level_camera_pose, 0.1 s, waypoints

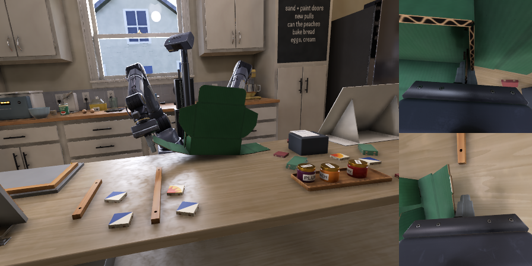R -215 263 879, 31 90 -30, -94 26 -20, 0. L 155 290 933, -1 83 -56, 96 15 21, 2. Base. Camera 1142, -1 22 97, 100 6 0
R446566470531590470406526480000 L539573483499583444596515521002 B500500500

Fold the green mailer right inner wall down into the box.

L538573482513583446598499522000
